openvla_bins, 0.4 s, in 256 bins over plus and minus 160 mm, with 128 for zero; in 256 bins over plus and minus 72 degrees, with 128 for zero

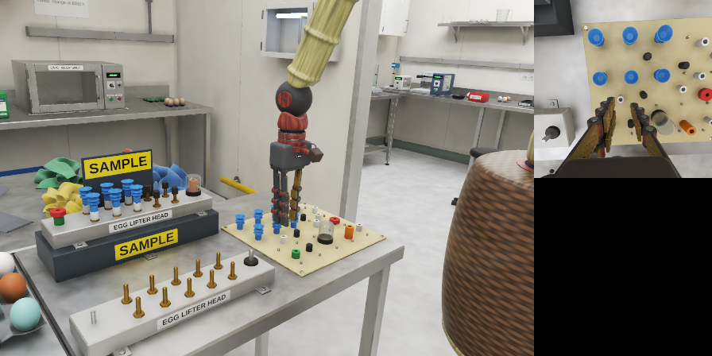R 49 87 998, -4 95 30, 75 -17 63, 28. Base. Camera 1319, 5 -95 -31

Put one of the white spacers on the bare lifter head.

125 151 135 128 128 128 54 128 128 128
